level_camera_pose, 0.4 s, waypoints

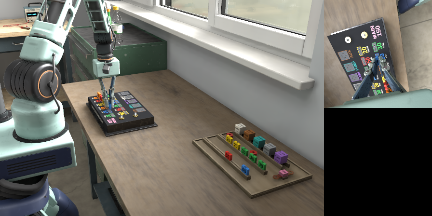R -221 558 1289, 1 100 0, -91 1 -41, 8. Base. Camera 645, 0 41 91, 100 0 0
R445639572501600500409501459008 B500500500

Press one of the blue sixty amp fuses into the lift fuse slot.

R445642572501600500409501459000
